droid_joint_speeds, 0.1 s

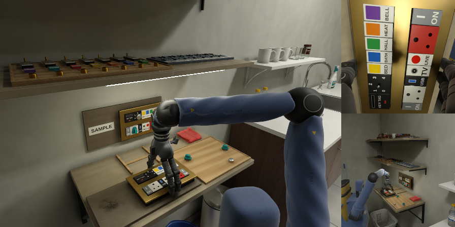R joints 154 10 -100 105 -71 62 -17, 468 140 45, -2 0 -100, -89 -46 2, 152, tips 0 -88 177, 15 89 178, -15 89 178. Torso joints 187. Base. Camera -209 233 602, 91 -17 -38, -17 -98 2

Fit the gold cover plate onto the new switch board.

[0.00, 0.00, 0.00, 0.00, 0.00, 0.00, 0.00, 0.08, 0.000, -0.015, 0.000, 0.000, 0.014, -0.003, 0.000, 0.013, -0.002, 0.000, 0.000, 0.000, 0.00]
